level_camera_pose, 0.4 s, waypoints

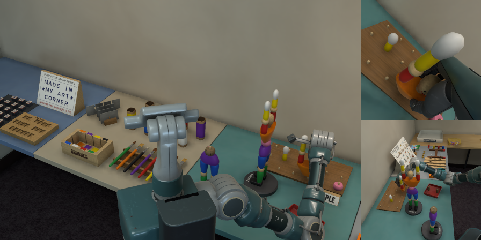R 496 1106 1301, 1 100 0, 32 0 95, 39, tips 15 20 124, 21 74 126, 4 74 125, -12 73 122, -28 71 110. Base. Camera 1187, 0 57 82, 100 1 0
R624776575501600500532500595039t500500500i500500500m500500500r500500500l500500500 B500500500

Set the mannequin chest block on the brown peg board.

R623778576500600500533500594024t500519496i500488498m500495499r500497499
